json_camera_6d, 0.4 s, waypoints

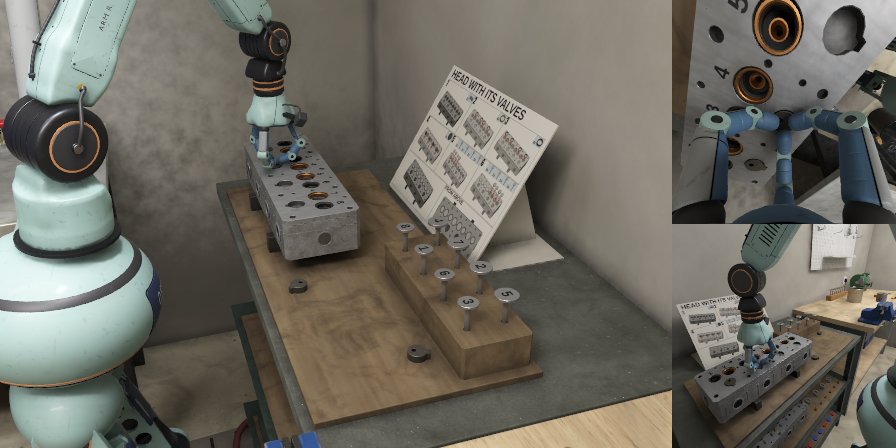R -125 -121 1463, 3 89 46, -97 14 -21, 13, tips 0 -15 132, 13 7 132, -12 7 132. Base. Camera 681, -4 -89 -45
{"arm": {"position": [-0.125, -0.121, 1.463], "rotation": [0.251, 0.435, -0.865, -0.967, 0.142, -0.210], "gripper": 0.013, "thumb": [0.000, -0.015, 0.132], "index": [0.013, 0.007, 0.132], "middle": [-0.012, 0.007, 0.132]}, "base": [0.000, 0.000, 0.000]}

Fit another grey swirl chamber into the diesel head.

{"arm": {"position": [-0.125, -0.128, 1.460], "rotation": [0.254, 0.435, -0.864, -0.967, 0.143, -0.212], "gripper": 0.035, "thumb": [0.000, -0.026, 0.132], "index": [0.022, 0.013, 0.132], "middle": [-0.022, 0.013, 0.132]}, "base": [0.000, 0.000, 0.000]}
